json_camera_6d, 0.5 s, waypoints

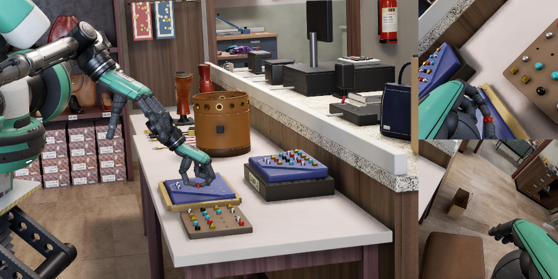R -148 -13 1433, 6 98 20, 99 -2 -16, 96, tips 15 -12 123, 21 106 124, 4 106 125, -13 107 122, -28 104 102. L -30 141 2016, 5 98 18, -100 4 4, 3, tips 18 -34 106, 19 -58 108, 6 -45 63, -10 -43 56, -22 -42 51. Camera 590, -6 -98 -20
{"right": {"position": [-0.148, -0.013, 1.433], "rotation": [0.156, -0.204, 0.966, 0.986, -0.023, -0.164], "gripper": 0.096, "thumb": [0.015, -0.012, 0.123], "index": [0.021, 0.106, 0.124], "middle": [0.004, 0.106, 0.125], "ring": [-0.013, 0.107, 0.122], "little": [-0.028, 0.104, 0.102]}, "left": {"position": [-0.030, 0.141, 2.016], "rotation": [-0.036, 0.186, -0.982, -0.998, 0.040, 0.044], "gripper": 0.003, "thumb": [0.018, -0.034, 0.106], "index": [0.019, -0.058, 0.108], "middle": [0.006, -0.045, 0.063], "ring": [-0.010, -0.043, 0.056], "little": [-0.022, -0.042, 0.051]}}

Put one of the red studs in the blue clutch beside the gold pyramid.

{"right": {"position": [-0.148, -0.014, 1.433], "rotation": [0.156, -0.203, 0.967, 0.986, -0.024, -0.164], "gripper": 0.096, "thumb": [0.015, -0.012, 0.123], "index": [0.021, 0.106, 0.124], "middle": [0.004, 0.106, 0.125], "ring": [-0.013, 0.107, 0.122], "little": [-0.028, 0.104, 0.102]}, "left": {"position": [-0.064, 0.125, 2.123], "rotation": [0.122, 0.181, -0.976, -0.991, 0.070, -0.111], "gripper": 0.002, "thumb": [0.018, -0.038, 0.103], "index": [0.020, -0.052, 0.105], "middle": [0.006, -0.045, 0.063], "ring": [-0.010, -0.043, 0.056], "little": [-0.021, -0.040, 0.052]}}
